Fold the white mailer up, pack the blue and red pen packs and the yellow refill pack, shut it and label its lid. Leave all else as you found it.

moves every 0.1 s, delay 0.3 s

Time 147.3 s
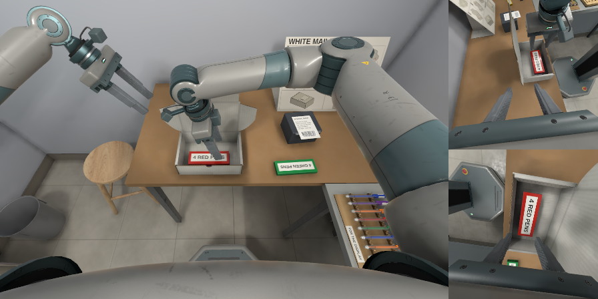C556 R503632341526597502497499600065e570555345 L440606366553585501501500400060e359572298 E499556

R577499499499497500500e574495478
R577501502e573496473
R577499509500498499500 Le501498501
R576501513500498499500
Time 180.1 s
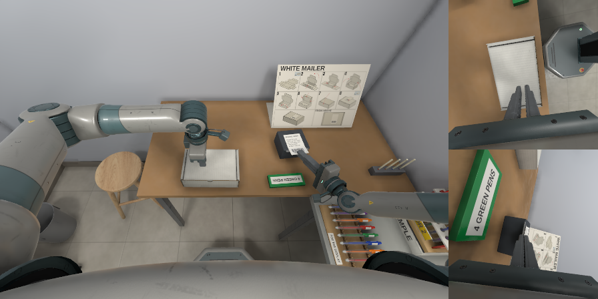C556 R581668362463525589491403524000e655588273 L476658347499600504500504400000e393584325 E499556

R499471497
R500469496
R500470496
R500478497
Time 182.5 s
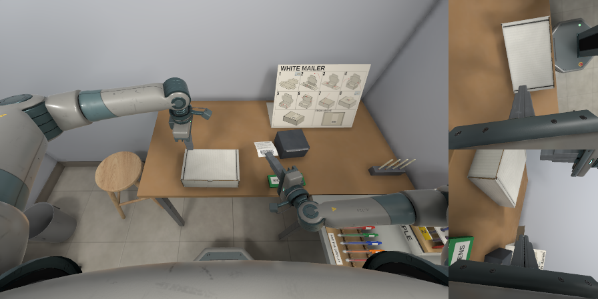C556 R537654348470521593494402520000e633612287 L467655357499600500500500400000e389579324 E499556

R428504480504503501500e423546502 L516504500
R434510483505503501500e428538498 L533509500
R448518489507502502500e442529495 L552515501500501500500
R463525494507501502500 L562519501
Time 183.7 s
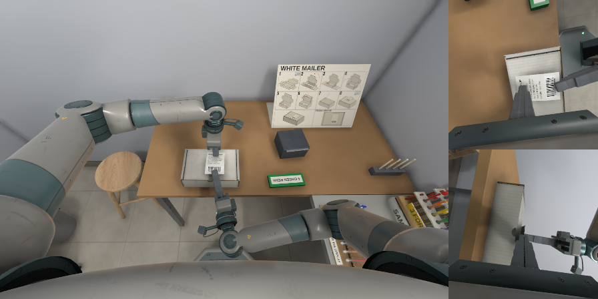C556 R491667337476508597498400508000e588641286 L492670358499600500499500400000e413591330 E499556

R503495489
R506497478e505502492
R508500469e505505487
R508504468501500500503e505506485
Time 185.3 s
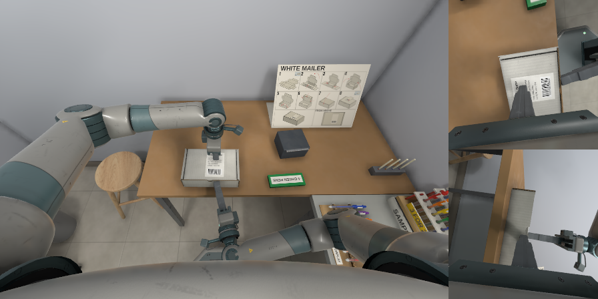C556 R493674329476508597498400508000e589644280 L492671354500600501499501400000e412592329 E499556

L499503473
L499503473
L499502475
L499502478
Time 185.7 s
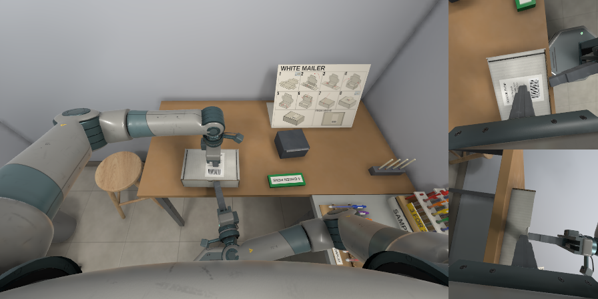C556 R493674329476508597498400508000e589644280 L492671346500600502499502400000e410593328 E499556

L499502485
hold
hold
hold
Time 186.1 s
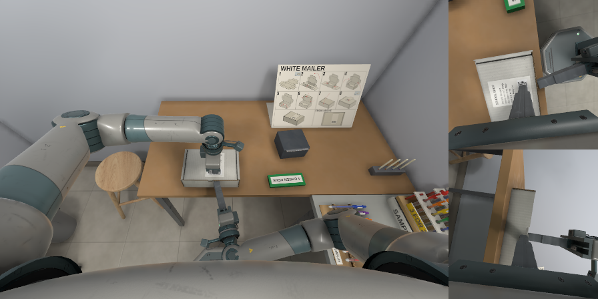C556 R493674329476508597498400508000e589644280 L492671339500600502499502400000e409594327 E499556

R504498487500500500515 L499487496499500500516
R510495474500500500533 L496472496499500500538
R523490468e522498487 L484459499
R537484473500500500519e534491491 L469455500499500500529
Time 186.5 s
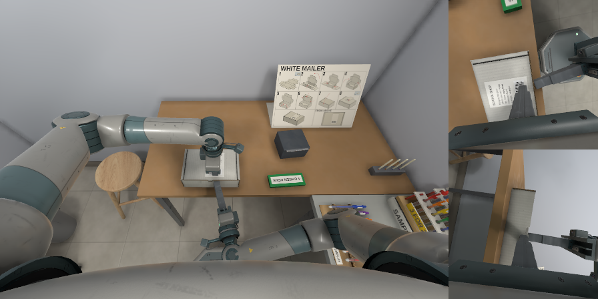C556 R494674328476508597498400508003e589644279 L492671337500600501499501400003e408595326 E499556

R551479483e549482496 L454457500
R559476490501500500519e558476497 L445459501500500500524
R564473494e562470497 L441461501
R566472494501500500519e563464495 L442462500500500501512
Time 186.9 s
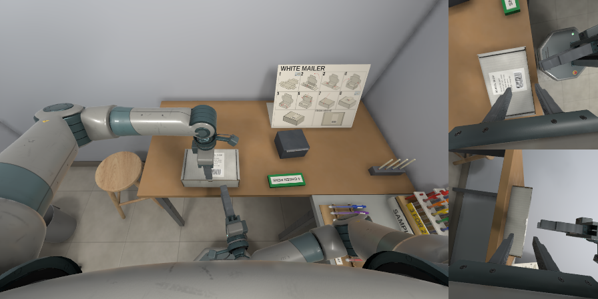C556 R505670319476509597498400509052e600642276 L483656337500600500499500400063e399586327 E499556

R567472494e563460492 L449466500
R565473494501500500510e560457490 L460473499
R556477496e550461490 L476484500
R544481497501501501500e538467491
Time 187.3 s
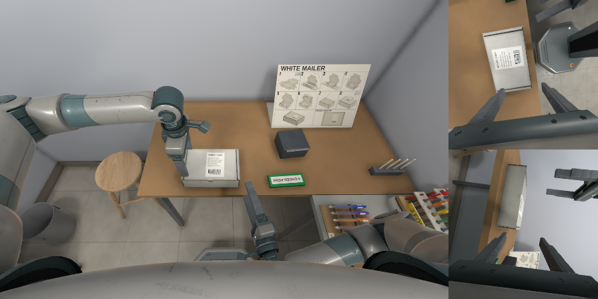C556 R525661317475509596498400509090e617634275 L465645337500600501499501400099e384578321 E499556

R526488498 L497498500
R512494499
hold
hold
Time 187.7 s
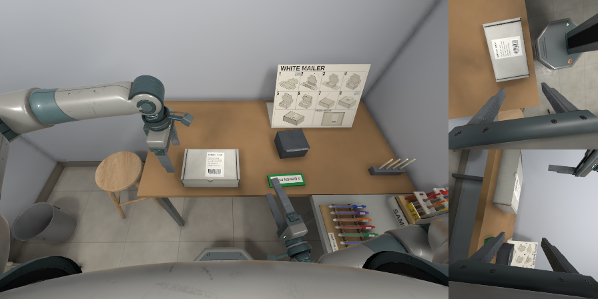C556 R544654316476509597498400509100e637618271 L457639337500600500499500400099e375572316 E499556

hold
hold
hold
R501500499 L501499499
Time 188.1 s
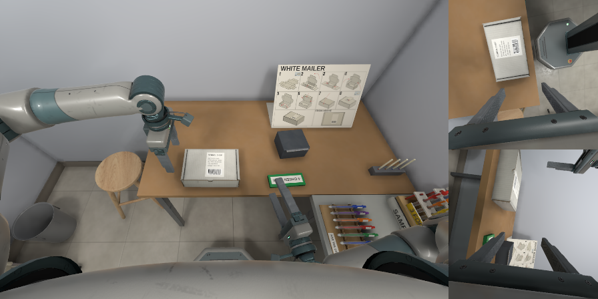C556 R545653316476508597499400508100e638617271 L457640337499600500499500400099e375572316 E499556

hold
hold
hold
hold
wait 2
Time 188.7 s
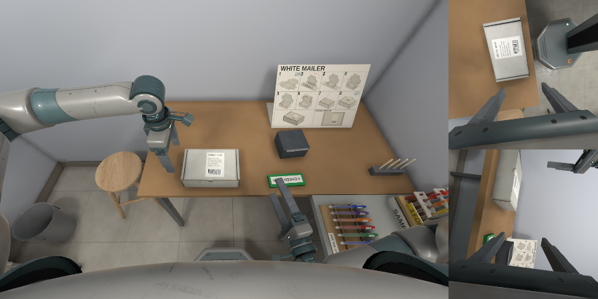C556 R545653316476508597499400508100e638617270 L457639337499600500499500400099e375572316 E499556

hold
hold
hold
hold
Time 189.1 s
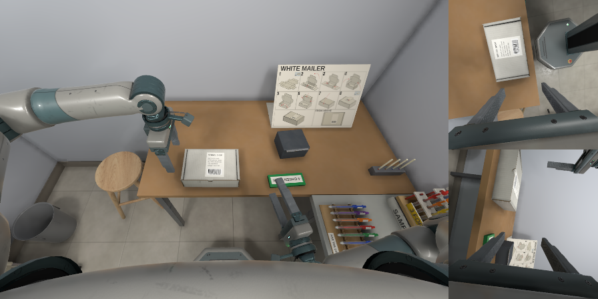C556 R545653316476508597499400508100e638617270 L457639337499600500499500400099e375572316 E499556

hold
hold
hold
hold
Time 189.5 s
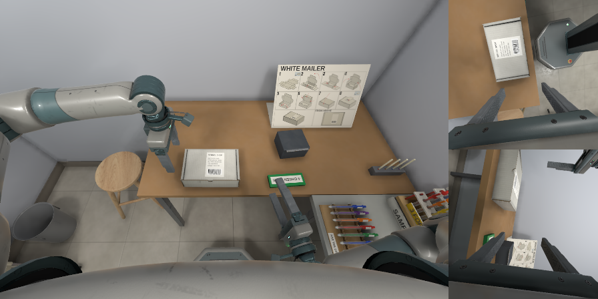C556 R545653316476508597499400508100e638617270 L457639337499600500499500400099e375572316 E499556

done
